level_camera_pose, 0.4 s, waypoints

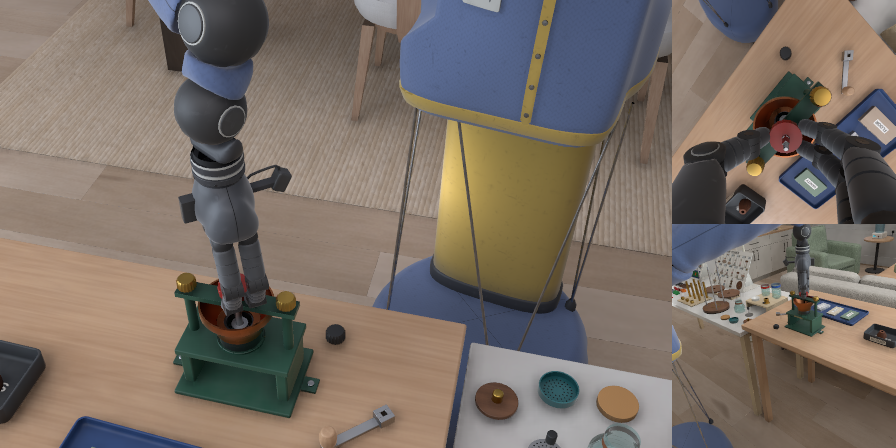R -135 739 713, 0 100 0, 39 0 -92, 33, tips 0 -28 176, 15 28 178, -15 28 178. Camera 925, 0 67 74, 100 0 0
R466685428500600500539500408033t500500500i500500500m500500500

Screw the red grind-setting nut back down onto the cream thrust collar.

R467685428500600500478500402018t500513496i500489497m500490497
